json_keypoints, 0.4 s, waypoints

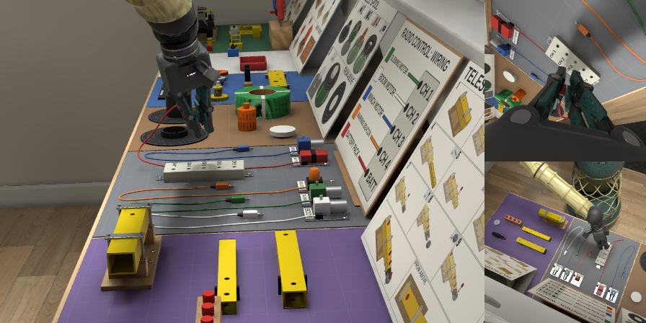R 788 -7 113, 26 29 -92, -97 4 -26, 11. Camera 324 -1335 493, 36 88 -31, 92 -39 -4
{"arm": {"points": [757.3, -42.6, 223.4, 803.3, -8.1, 117.0, 773.5, -6.7, 109.0]}}

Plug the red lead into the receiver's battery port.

{"arm": {"points": [710.5, -81.8, 176.1, 748.2, -18.8, 80.6, 729.5, -11.5, 80.1]}}
